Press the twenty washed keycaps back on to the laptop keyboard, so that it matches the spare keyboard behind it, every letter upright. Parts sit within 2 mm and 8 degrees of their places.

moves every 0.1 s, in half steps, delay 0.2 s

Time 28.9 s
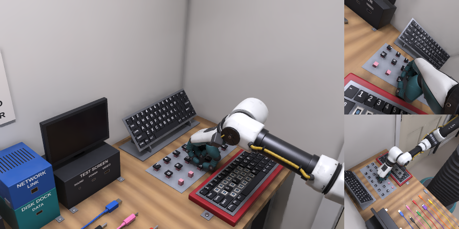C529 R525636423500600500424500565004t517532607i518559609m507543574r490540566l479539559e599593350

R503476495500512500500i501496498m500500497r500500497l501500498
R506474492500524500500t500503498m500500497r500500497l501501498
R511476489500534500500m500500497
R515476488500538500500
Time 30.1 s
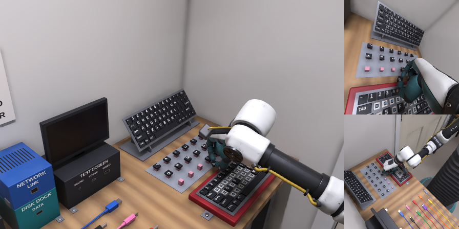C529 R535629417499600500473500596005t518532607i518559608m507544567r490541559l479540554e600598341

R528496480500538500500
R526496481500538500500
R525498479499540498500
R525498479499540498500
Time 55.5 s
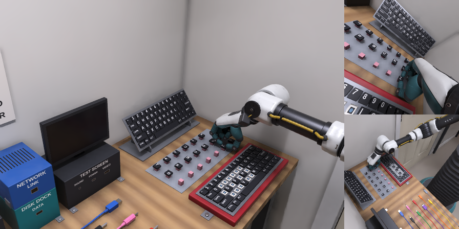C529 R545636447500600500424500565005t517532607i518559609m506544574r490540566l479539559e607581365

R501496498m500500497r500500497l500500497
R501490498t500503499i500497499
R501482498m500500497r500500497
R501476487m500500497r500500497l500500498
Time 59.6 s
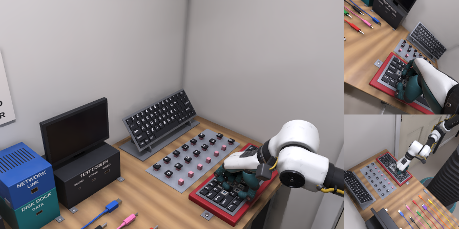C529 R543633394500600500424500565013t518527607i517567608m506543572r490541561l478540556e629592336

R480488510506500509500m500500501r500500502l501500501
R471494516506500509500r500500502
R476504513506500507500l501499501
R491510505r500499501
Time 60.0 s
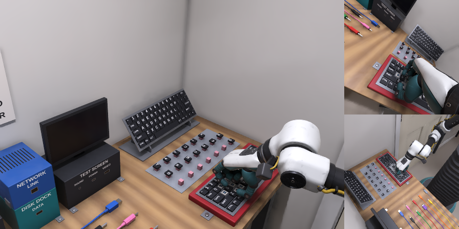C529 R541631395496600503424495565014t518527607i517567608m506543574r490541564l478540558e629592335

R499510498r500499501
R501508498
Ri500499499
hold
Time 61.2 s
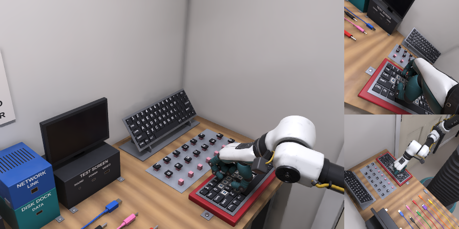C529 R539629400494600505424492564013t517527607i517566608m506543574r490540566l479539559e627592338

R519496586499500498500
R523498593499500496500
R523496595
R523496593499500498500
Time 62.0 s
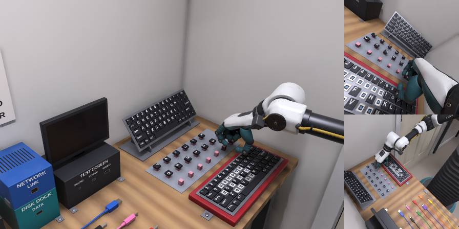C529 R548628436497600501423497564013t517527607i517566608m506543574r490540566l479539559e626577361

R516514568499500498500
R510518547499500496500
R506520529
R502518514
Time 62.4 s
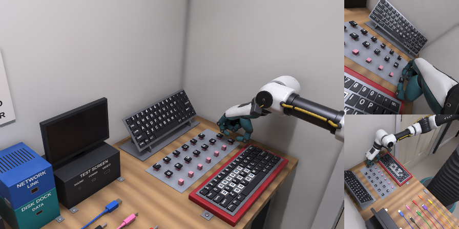C529 R552631452499600500423499564013t517527607i517566608m506543574r490540566l479539559e614576368

R501514502
R501508498
R499502498
hold
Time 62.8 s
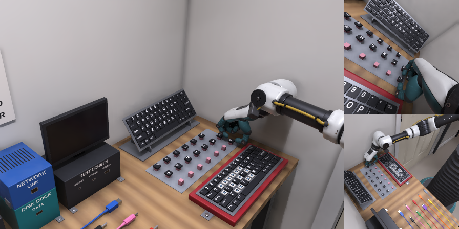C529 R552636455500600500423500564013t517527607i517566608m506543574r490540566l479539559e607577369

R499498498
hold
hold
hold
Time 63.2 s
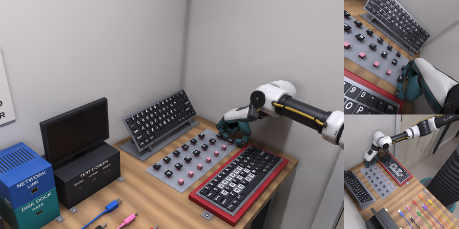C529 R552636455500600500423500564013t517527607i517566608m506543574r490540566l479539559e606577369

hold
hold
R503494495
hold
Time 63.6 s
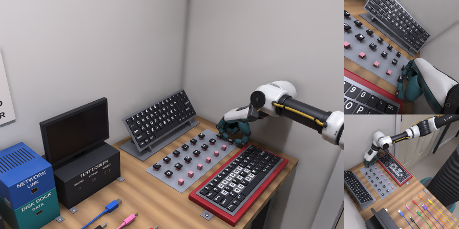C529 R552636455500600500423500564013t517527607i517566607m506543574r490540566l479539559e606577369

hold
hold
R498494501t501505500i501495501
R496494501
R496496501i500495500
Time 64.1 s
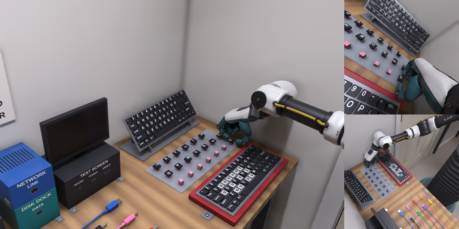C529 R553636455500600500423500564013t517527607i517566607m506543574r490540566l479539559e607577369

Rt500502500i500494500
Ri501494500
Rt500502500i501494500
Rt500500499i500498499
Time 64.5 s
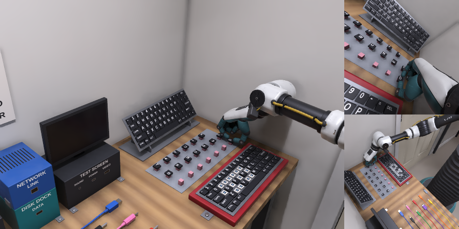C529 R552636456500600500423500564005t518532607i518560608m506543574r490540566l479539559e606577369

R501496496t500502498i500498497m500500497r500500498l500500498
R499490496r500500497
R498482494t500505498i501495498m500500497l501500497
R498476486m500500497r500500497
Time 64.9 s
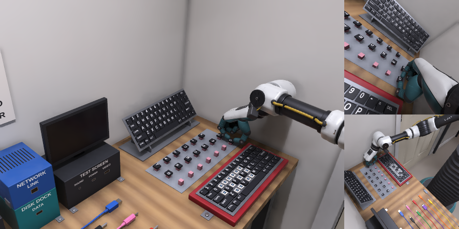C529 R552636456500600500423500564005t518531607i518558609m506544574r490540565l479539559e606577369

R497472472t500504498m500500497r500500497l501501498
R493472450
R489476428m500500497r500501498l500501498
R489482406
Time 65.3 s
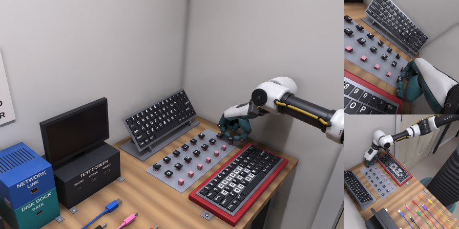C529 R551632453500600500423500564004t518532607i518559609m506544569r490540561l479539556e610577369

R488486393
R484492386
R482494387
R480502387
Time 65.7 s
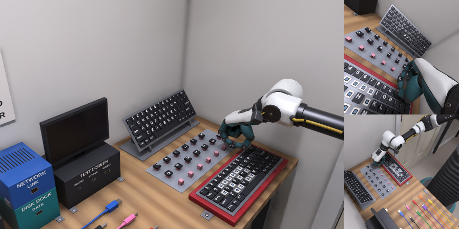C529 R549629436500600500424500564004t518532607i518559609m506544566r490541559l479540554e624577363

R480508394
R482512410
R487510427
R492508455
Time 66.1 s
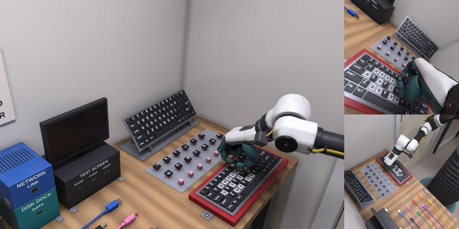C529 R546629414500600501424499564004t518532607i518559609m506544566r490541559l479540554e631581353

R495510472
R497508488
R498506494
hold
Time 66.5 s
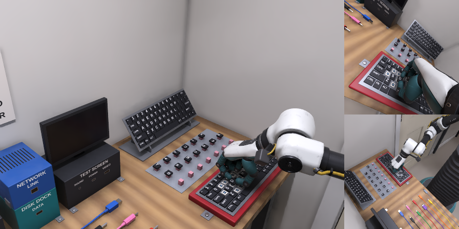C529 R544632403500600500423500564004t518532607i518559609m506544566r490541559l479540554e630587344

hold
hold
hold
R498498501
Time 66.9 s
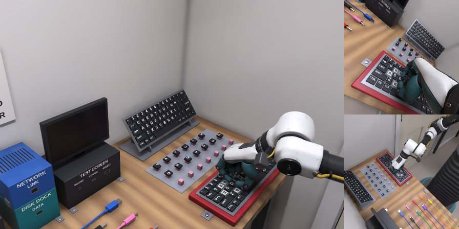C529 R544633403500600500423500564004t518532607i518559609m506544566r490541559l479540554e630588343

hold
R496498501
hold
R498498499
hold
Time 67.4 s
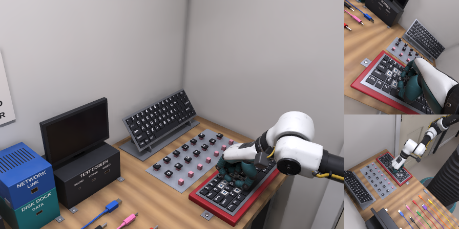C529 R544633403500600500423500564004t518532607i518559609m506544566r490541559l479540554e630588343

hold
Rt500502499i500497498
Rt500499500i500499500
R499498498t500498500i500502500
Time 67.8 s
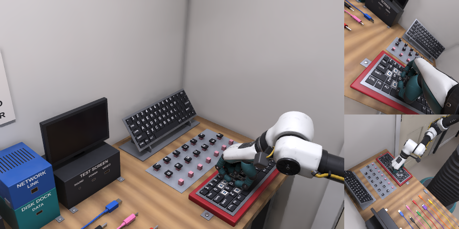C529 R544633403500600500423500564004t518532607i518559609m506544566r490541559l479540554e630588343

Rt500495500i500505500
Rt500494500i499509500m500500502r500500502l500500501
Rt500497500i499507499m500500505r500499504l500499502
Ri500503499m500500506r500499504l500499504
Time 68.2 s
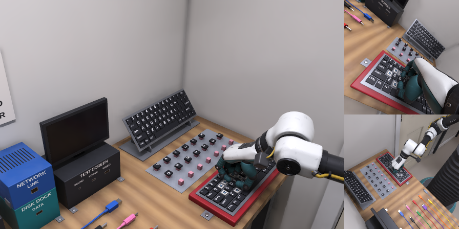C529 R544633403500600500423500564007t518530607i518561609m506544566r490541559l479540554e630588343

Ri500500499m500500505r500500504l501499504
R498494499502500501500r500500502
R496488499503500503500t500501499m500500502r500500502
R489486505506500507500l500500501
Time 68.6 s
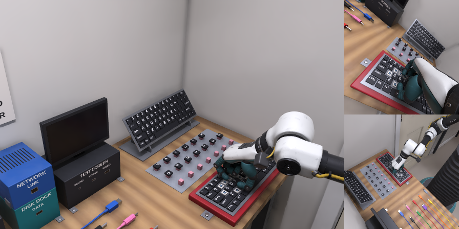C529 R544633403500600500423500564014t518527607i518567608m506543572r490540564l478539558e630588343

R479492514509500510500
R477500514508500508500
R483506507
R492510502
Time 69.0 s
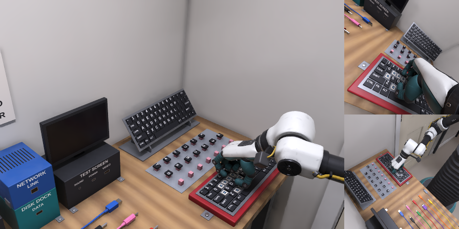C529 R542631404495600504424494564012t518528606i517567608m506543574r490540566l479539559e629588343

R498510499
R500504500
R500502500
Rt500499501
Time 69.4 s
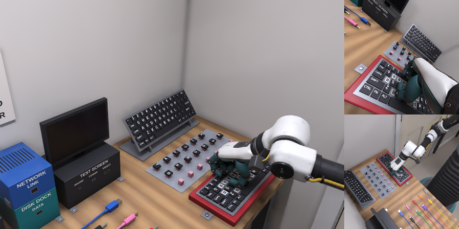C529 R539633406494600506424491564012t518528606i517567608m506543574r490540566l479539559e627591341

hold
Rt499499502
hold
R500492500
R498484501
R488476501
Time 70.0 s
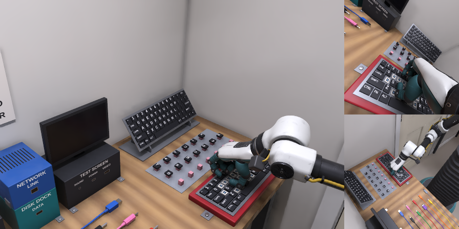C529 R539633406494600506424491564012t518528606i517567608m506543574r490540566l479539559e626591341

R476474502498500499500t500500499
R458478507
R443486511497500497500
R425492514497500497500
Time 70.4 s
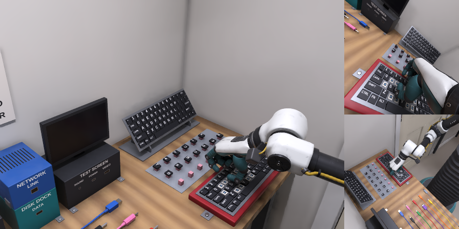C529 R537629406494600505424493564013t517527607i517567608m506543574r490540566l479539559e625591343

R415496516497500497500
R408500518499500496500
R410502520499500496500
R421508515499500496500
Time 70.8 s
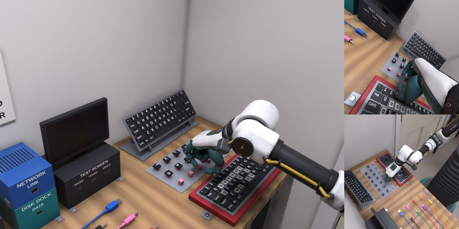C529 R522628410496600502424496564013t517527606i517567608m506543574r490540566l479539559e604597342

R435512513497500497500
R453518509
R470518504499500498500
R487518499
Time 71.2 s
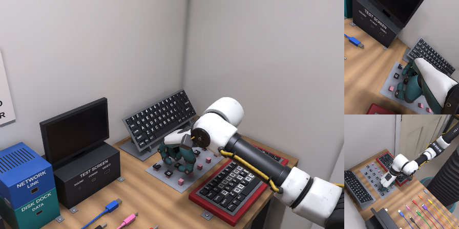C529 R507631413499600500423499564013t517527606i517567608m506543574r490540566l479539559e582597342

R495512497
R501510498
R501506498
hold
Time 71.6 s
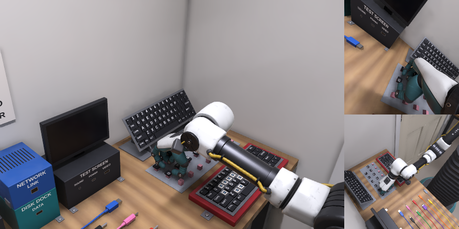C529 R503635414500600500423500564013t517527606i517567608m506543574r490540566l479539559e577596341

hold
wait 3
R503496495
hold
hold
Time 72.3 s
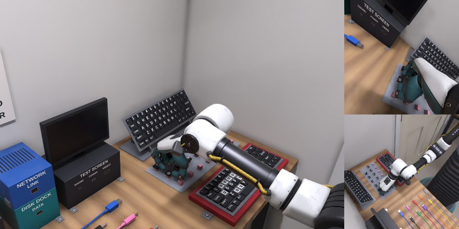C529 R503636414500600500423500564013t517527606i517567608m506543574r490540566l479539559e577596341

hold
R500496500t500505500i500495500
R501496502
Ri501495500
Ri501495500
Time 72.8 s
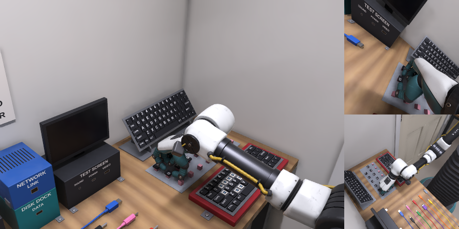C529 R504636414500600500423500564010t517529606i517564608m506543574r490540566l479539559e577596341

Ri501495500
R499496498t500502500i500495500
Rt501499499i500499499
Rt501502498i500497497m500500498r500500498l500500498
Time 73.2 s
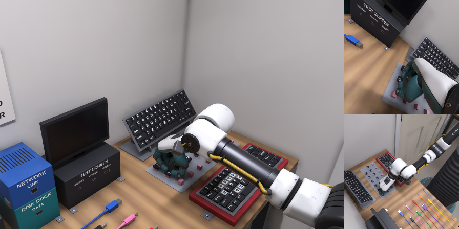C529 R504636414500600500423500564005t517532607i519559609m506543574r490540566l479539559e577596341

R499492496m500500497r500500497
R501484498500502500500t500504499i501496499m500500497l501500497
R505476497500512500500m500500497r500500497
R514472496500524500500m500500497r500500497l501501498
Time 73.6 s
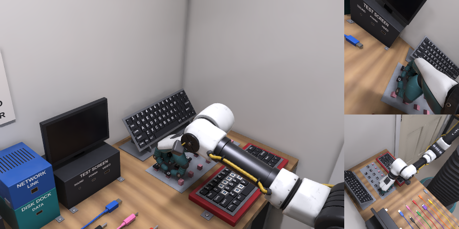C529 R504635414500600500423500564004t518532606i518559608m507543572r490540564l478539558e577596341

R521472494500532500500m500500497l500501498
R530476496500538500500
R538482496499540498500i500496497m500501498r500501498l500501498
R546488494499540498500
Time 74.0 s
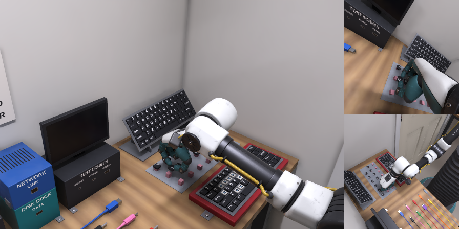C529 R507630414499600500435500576004t518532607i519559609m507544568r490540561l479540555e578597340

R548492493500540500500
R548498493502540499500
R546496494502538499500
R546496494499540498500
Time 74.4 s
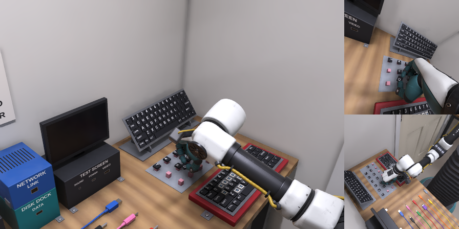C529 R516629413499600500460500592005t518532607i518559608m507545567r490541559l479541553e581599336

R546496494499540498500
R545498492499538498500
R545498490500538500500
R545496490500540500500
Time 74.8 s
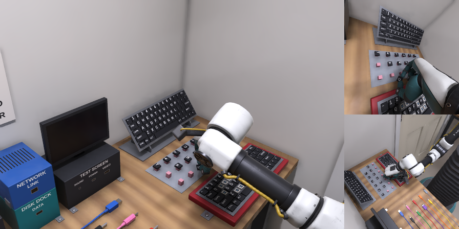C529 R524629412500600500483500599005t518532607i518559608m507545567r490541559l479541553e584600334

R545496492500540500500
R547496491499540498500
R548498493499540498500
R546498494499540498500
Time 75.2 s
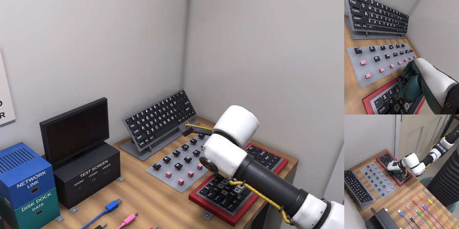C529 R535629411499600500515500599005t518532607i518559608m507545567r490541559l479541553e587601332

R548500495500540500500
R547504496500538500500
R540506495499538498500
R528508495499538498500
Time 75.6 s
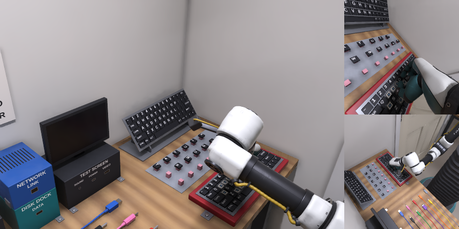C529 R545629410499600500542500591005t518532607i518559608m507545567r490541559l479541553e590601333

R517508495501530498500
R510508497500522500500
R505508497500512500500t499503497i501496498r499501500
R501506498
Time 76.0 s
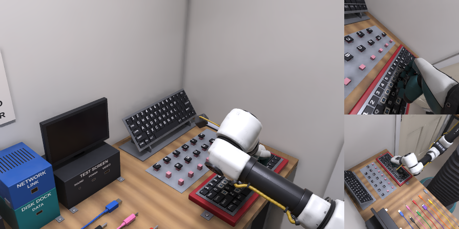C529 R550631409500600500562500579005t518532607i518559608m507545567r490541559l479541553e590601334

hold
hold
hold
hold
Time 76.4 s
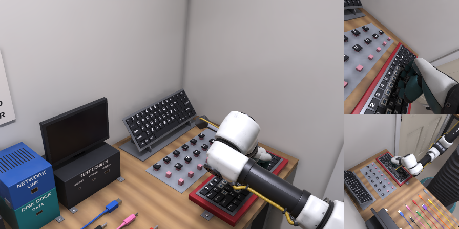C529 R551633409500600500565500576004t517533606i518560609m507545567r490542559l479541553e590600334

hold
R498498499
hold
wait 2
R499498496
